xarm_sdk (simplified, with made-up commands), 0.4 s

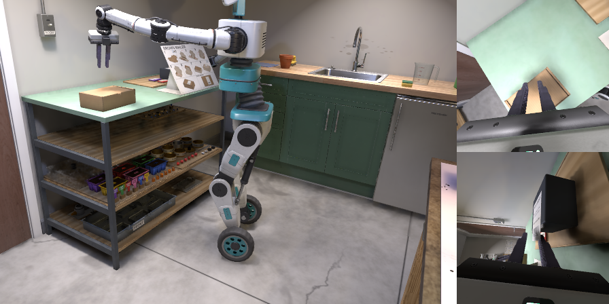R 544 -510 939, 77 62 -17, -14 -11 -98, 31. L 695 212 1042, 25 -24 -94, -71 -70 -1, 26. Base. Camera -240 1819 1307, 16 -92 -37, -98 -19 5
right.set_servo_cartesian([544.0, -510.4, 939.0, -100.0, 0.2, -51.1])
right.set_gripper_position(206)
left.set_servo_cartesian([695.1, 211.6, 1042.5, -179.5, -20.1, -45.8])
left.set_gripper_position(173)
base.move(0.0, 0.0, 0.0)

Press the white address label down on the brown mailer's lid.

right.set_servo_cartesian([543.7, -510.6, 938.8, -100.1, 0.2, -51.2])
right.set_gripper_position(0)
left.set_servo_cartesian([695.0, 211.2, 1042.6, -179.5, -20.1, -45.8])
